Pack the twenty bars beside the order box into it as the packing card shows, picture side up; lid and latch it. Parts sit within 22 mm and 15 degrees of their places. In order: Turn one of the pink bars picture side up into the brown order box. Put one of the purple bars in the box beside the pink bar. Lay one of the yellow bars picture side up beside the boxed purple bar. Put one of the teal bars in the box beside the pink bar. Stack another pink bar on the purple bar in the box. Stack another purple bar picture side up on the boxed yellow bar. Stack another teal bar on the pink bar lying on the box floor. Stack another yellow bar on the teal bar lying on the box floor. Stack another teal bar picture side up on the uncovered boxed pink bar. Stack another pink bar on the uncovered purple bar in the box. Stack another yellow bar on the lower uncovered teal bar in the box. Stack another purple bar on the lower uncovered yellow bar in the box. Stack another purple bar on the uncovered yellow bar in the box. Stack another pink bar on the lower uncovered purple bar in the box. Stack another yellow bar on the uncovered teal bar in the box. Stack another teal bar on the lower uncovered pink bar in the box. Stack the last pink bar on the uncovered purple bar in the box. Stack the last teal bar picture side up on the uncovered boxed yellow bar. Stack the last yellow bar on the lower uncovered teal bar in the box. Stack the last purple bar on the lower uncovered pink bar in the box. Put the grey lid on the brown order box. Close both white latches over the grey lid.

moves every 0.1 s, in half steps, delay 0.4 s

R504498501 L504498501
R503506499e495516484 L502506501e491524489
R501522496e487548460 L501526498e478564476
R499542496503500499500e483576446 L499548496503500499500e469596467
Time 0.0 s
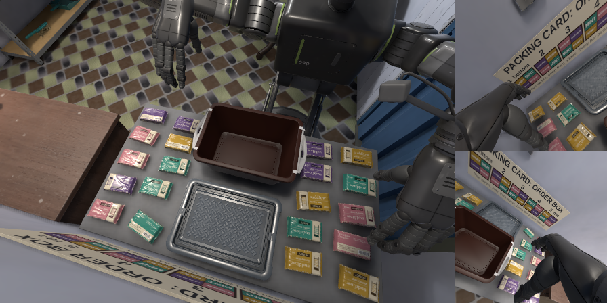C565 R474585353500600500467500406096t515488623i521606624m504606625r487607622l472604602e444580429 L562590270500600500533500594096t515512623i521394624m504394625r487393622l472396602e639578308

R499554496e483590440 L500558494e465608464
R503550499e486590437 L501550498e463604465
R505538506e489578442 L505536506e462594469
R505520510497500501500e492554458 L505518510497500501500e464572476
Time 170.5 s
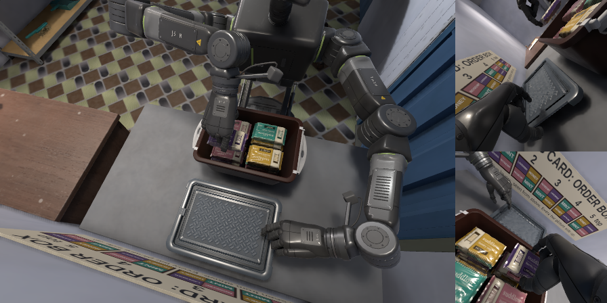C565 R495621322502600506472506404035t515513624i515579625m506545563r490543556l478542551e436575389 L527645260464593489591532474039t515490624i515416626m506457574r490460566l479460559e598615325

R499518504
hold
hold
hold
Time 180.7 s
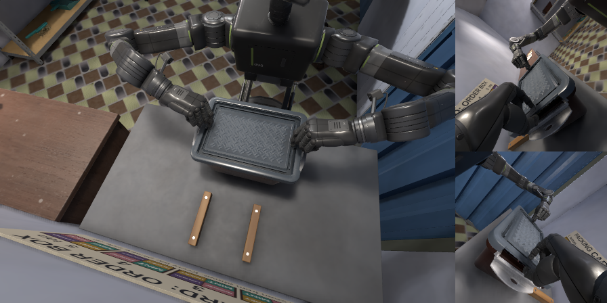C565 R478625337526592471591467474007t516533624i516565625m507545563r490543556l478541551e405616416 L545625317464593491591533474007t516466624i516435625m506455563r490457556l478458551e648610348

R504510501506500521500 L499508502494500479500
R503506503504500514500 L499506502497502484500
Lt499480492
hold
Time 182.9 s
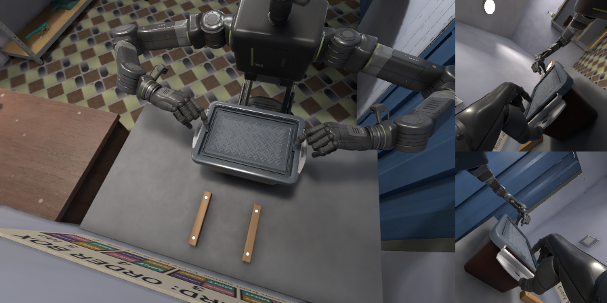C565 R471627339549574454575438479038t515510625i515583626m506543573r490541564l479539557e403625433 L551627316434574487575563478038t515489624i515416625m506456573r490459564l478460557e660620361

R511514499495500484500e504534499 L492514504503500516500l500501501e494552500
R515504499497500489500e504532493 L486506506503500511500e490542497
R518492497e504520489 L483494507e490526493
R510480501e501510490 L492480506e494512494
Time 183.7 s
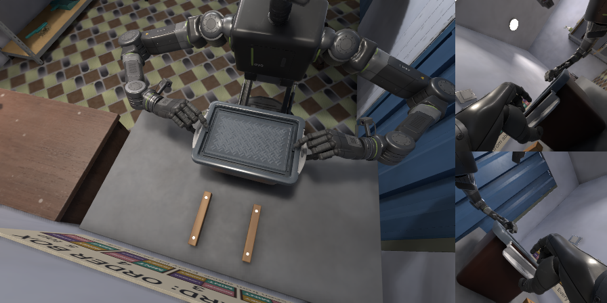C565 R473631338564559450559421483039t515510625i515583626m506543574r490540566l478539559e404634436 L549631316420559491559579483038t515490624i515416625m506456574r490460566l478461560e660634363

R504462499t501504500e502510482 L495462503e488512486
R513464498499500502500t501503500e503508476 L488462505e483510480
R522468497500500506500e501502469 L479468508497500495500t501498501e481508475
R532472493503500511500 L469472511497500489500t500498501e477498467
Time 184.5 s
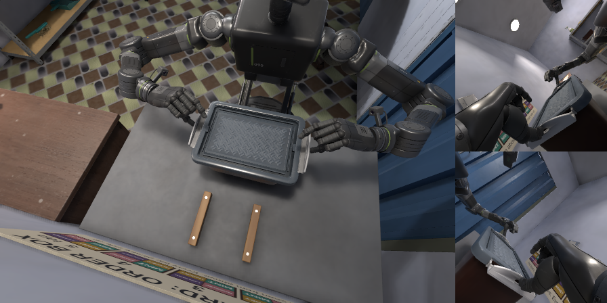C565 R474618338562560450561423483037t515511624i515583626m506543574r490540566l478539559e404636431 L548618317420560491560578483039t515490624i515416625m506456574r490460566l478461560e656637359

R529510495508500528500 L472510510492500472500t500500499
R520516498507500525500t500498500 L483514507493500477500t500501499
R511518499505500516500 L490518505495500484500
R506520500501500509500 L494522505497500491500t501503500
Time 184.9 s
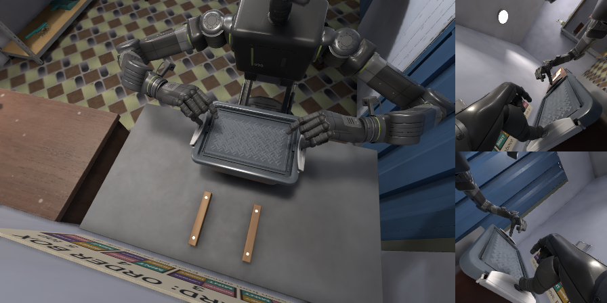C565 R481616336556568452569430480036t515512624i515583626m506543574r490540566l478539559e405631422 L542616319428568489569570480037t515489625i515416625m506456574r490460566l478461560e651633352

R503526499501500503500t502496500 L495526503
R503526497t503494501 L496524499t503506501
Rt504491501 Lt504509501
Rt505488501 L496516499t506513501
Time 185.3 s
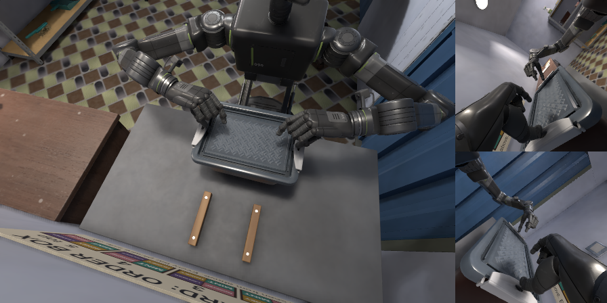C565 R485619335541580456581446477035t514513624i515583626m506543574r490540566l478539559e405627416 L538619320442580484581554477035t514486624i515416625m506456574r490460566l478461560e647629347

Rt505485501 Lt506515501
Rt506483501 Lt507517501
R501510498t507480501i500501500 L496512499t508519501
R501494498t507472500i500507500 L498496499t509527500i500494500
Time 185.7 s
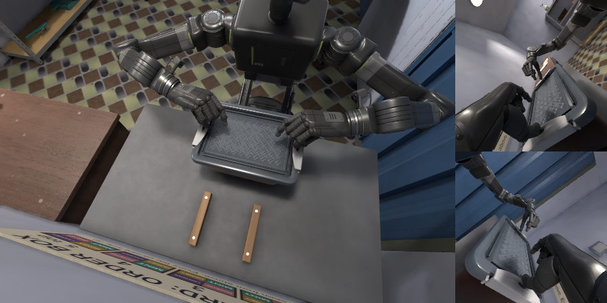C565 R486621335539581456582448476029t512519623i515583626m506543574r490540566l478539559e406627416 L537621320443581483582553476029t512481623i515416625m506456574r490460566l478461560e647629347

R496474501t508464498i500512500e499486496 L503476499t510536498i500488500e497486497
R480452510502500501500t508458493i500516500e500474500 L521450498501500498500t510542493i500485500
R462438521501500504500t506463488i500514499e496470511 L543436497499500496500t508536489i500487499
R444436532500500506500t500488495 L566438496498500493500t501513495i500492499
R430450541501500509500t495509503 L583452497499500491500t496492504
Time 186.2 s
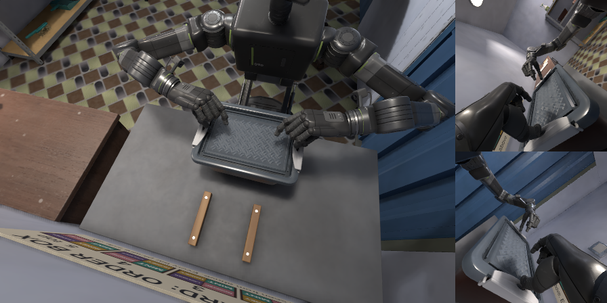C565 R486619335540581456582447477039t515512625i515587626m506543574r490540566l478539559e406627415 L537619320443581483582553476039t514488624i515413625m506456574r490460566l478461560e646629346

R420462542503500509500t496515507 L590462493497500491500t495486507
R425468539503500509500t498512505 L585466491497500491500t496488505
R440474531503500509500t498507502 L567474494499500491500t496493502
R457482522t498503501 L547482496500500494500t497497501
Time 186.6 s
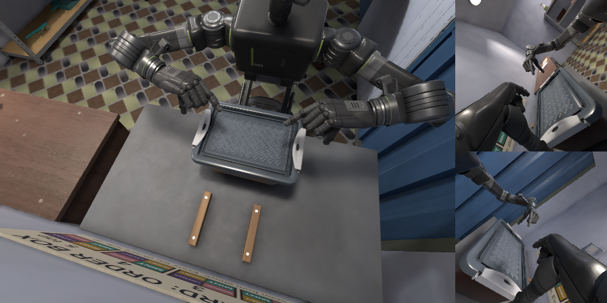C565 R477608339536583457584451476084t520474617i515602625m506543574r490540566l478539559e405622417 L547609319447583483584549476084t522525617i515396624m506456574r490460566l478461560e648624347

R477490512 L525490500
R492496504501500503500
hold
hold
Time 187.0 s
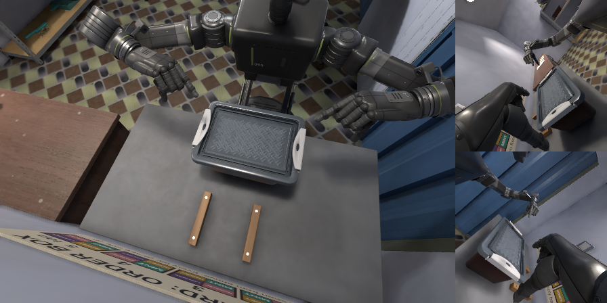C565 R463603346531586459587457475069t516489623i515602625m506543574r490540566l478539559e403619424 L562603317452586482587543475070t516511623i515396624m506456574r490460566l478461560e653621352

hold
hold
L500500500
R500500500
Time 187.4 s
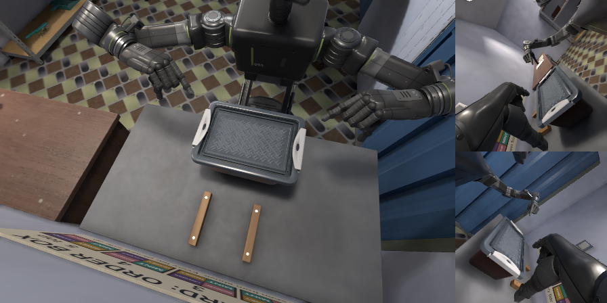C565 R461602347530586459587458475068t515490624i515602625m506543574r490540566l478539559e403619425 L564602317452586482587543475069t515511624i515396624m506456574r490460566l478461560e654620353

hold
hold
hold
hold
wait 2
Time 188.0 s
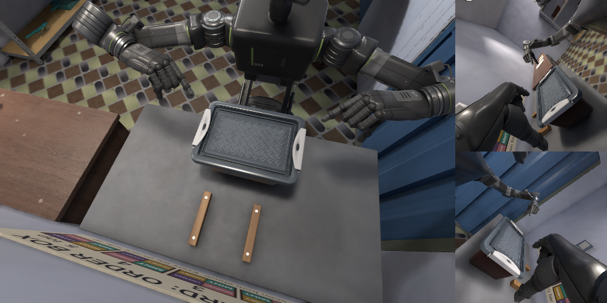C565 R461602346530586459587458475068t515490624i515602625m506543574r490540566l478539559e403619425 L564602317452586482587543475069t515511624i515396624m506456574r490460566l478461560e653620353

hold
hold
hold
hold
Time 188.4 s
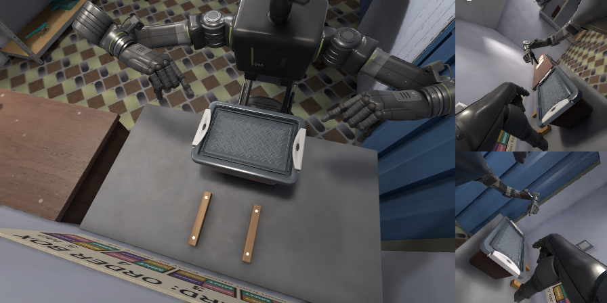C565 R461602346530586459587458475068t515490624i515602625m506543574r490540566l478539559e403619425 L564602317452586482587543475069t515511624i515396624m506456574r490460566l478461560e653620353

hold
hold
hold
hold
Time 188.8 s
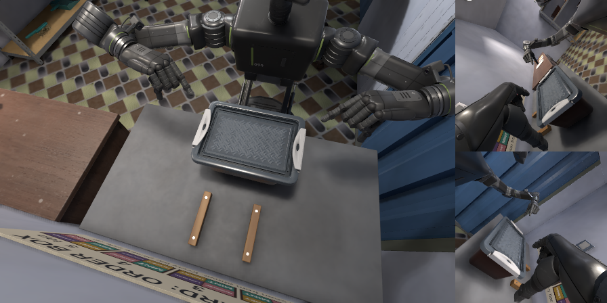C565 R461602346530586459587458475068t515490624i515602625m506543574r490540566l478539559e403619425 L564602317452586482587543475069t515511624i515396624m506456574r490460566l478461560e653620353

done
